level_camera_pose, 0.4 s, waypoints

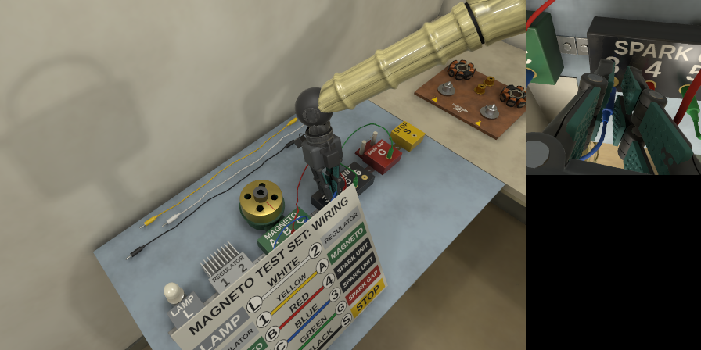R 120 769 511, 18 92 -34, 89 -1 46, 11. Camera 1626, -5 81 59, 100 7 0
R530692378518592466589499546011

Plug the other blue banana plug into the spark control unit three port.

R530696378518592466589499546005
